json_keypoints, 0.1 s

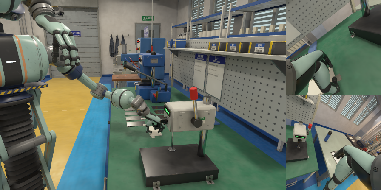R 453 34 486, 0 0 -100, 100 0 0, 96, tips 15 -12 123, 21 106 124, 4 106 125, -13 107 122. L 471 546 24, 0 0 -100, -71 -70 0, 20, tips 17 -22 106, 17 -71 108, 6 -44 75, -10 -40 66. Camera 979 -275 538, -57 78 -27, 81 59 1
{"right": {"points": [452.5, 34.5, 606.0, 394.6, 34.3, 485.9, 510.6, 34.2, 486.0], "thumb": [14.9, -12.0, 123.1], "index": [21.1, 105.6, 124.2], "middle": [3.9, 106.3, 125.3], "ring": [-12.6, 106.7, 121.6]}, "left": {"points": [470.8, 546.8, 143.6, 456.3, 532.2, 23.7, 484.8, 560.4, 23.5], "thumb": [16.7, -22.2, 106.3], "index": [16.8, -71.1, 107.8], "middle": [6.1, -43.5, 74.7], "ring": [-10.1, -40.2, 66.4]}}

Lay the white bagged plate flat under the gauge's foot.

{"right": {"points": [452.6, 34.4, 605.9, 394.7, 34.2, 485.9, 510.7, 34.2, 486.0]}, "left": {"points": [465.2, 535.2, 125.9, 450.4, 520.3, 6.0, 479.2, 548.8, 5.8], "thumb": [17.3, -21.8, 106.3], "index": [16.8, -70.8, 108.1], "middle": [6.2, -43.5, 74.9], "ring": [-10.1, -39.9, 66.3]}}
